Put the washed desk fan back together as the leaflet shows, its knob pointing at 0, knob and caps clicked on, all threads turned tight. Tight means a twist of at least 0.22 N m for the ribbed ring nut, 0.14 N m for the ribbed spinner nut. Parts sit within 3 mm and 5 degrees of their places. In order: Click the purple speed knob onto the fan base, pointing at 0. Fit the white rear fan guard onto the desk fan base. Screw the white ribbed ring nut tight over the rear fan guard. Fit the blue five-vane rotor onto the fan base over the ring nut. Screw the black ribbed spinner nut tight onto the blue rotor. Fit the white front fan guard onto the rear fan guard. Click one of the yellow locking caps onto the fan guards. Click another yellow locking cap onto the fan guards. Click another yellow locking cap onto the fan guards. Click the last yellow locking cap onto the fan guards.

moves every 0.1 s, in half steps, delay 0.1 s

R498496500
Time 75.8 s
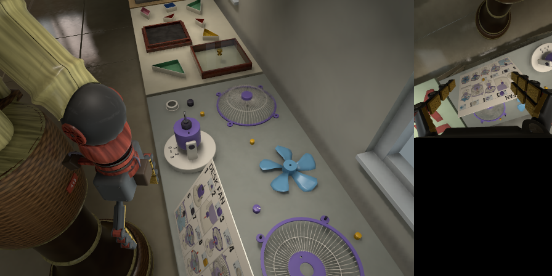C549 R457633317499600500510500600132e388491350

R498500502
R498510502e508518497
R496526502e506532499
R496540500e506546497
R498548500e510552497
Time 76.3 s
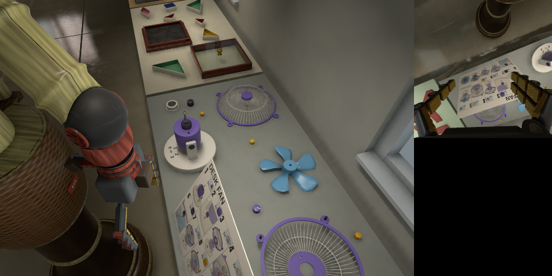C549 R457635317499600500510500600132e388494350

R498552500e512554495
R498550500e512552497
R498542500e506548497
R498542500e506548499
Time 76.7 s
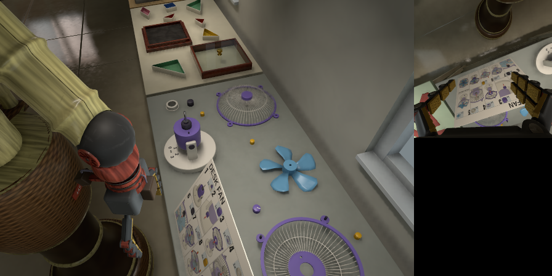C549 R457647317499600501510500600132e389504349

R498542502e506548499
R498542502e508548497
R498536500e504546500
R498540500e506548497
